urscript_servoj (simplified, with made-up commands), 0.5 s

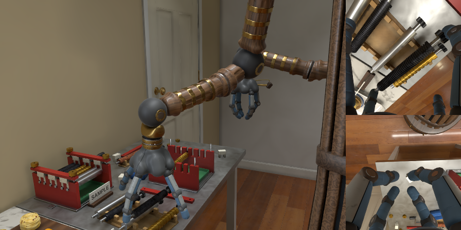R joints -58 -5 31 109 2 -105 -44, 464 -74 981, 0 -1 -100, 32 95 -1, 31, tips 0 -25 178, 26 0 179, 0 26 178, -26 0 179. L joints -38 29 133 99 -16 -79 16, 259 557 848, 8 3 -100, 36 -93 0, 195, tips 0 107 179, 122 0 174, 0 -107 180, -126 0 173. Torso joints 669. Base. Camera -462 944 1309, 81 -54 -23, -56 -83 -3
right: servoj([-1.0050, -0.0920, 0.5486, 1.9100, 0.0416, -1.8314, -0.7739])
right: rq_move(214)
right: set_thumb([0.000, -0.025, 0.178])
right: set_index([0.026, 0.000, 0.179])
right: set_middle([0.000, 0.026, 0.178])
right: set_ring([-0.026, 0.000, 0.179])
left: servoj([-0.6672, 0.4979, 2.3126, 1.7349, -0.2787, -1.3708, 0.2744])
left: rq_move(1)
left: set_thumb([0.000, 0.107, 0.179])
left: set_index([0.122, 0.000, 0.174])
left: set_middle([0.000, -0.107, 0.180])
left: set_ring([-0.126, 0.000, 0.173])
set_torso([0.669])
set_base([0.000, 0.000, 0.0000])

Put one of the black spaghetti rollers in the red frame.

right: servoj([-1.0050, -0.0928, 0.5484, 1.9110, 0.0424, -1.8313, -0.7734])
right: set_thumb([0.000, -0.026, 0.178])
right: set_index([0.027, 0.000, 0.179])
right: set_middle([0.000, 0.025, 0.178])
left: servoj([-0.7702, 0.6924, 2.3044, 1.8986, -0.4368, -1.3894, 0.3801])
left: rq_move(20)
left: set_thumb([0.000, 0.083, 0.184])
left: set_index([0.116, 0.000, 0.177])
left: set_middle([0.000, -0.070, 0.186])
left: set_ring([-0.120, 0.000, 0.176])
